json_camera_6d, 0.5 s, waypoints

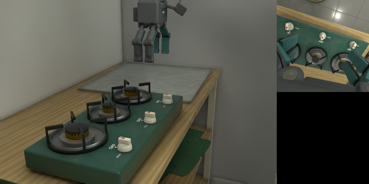R 38 -94 791, 1 95 32, -39 30 -87, 112. Camera 417, -1 -95 -32
{"arm": {"position": [0.038, -0.094, 0.791], "rotation": [0.919, 0.115, -0.378, -0.395, 0.295, -0.870], "gripper": 0.112}}

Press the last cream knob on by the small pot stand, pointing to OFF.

{"done": true}
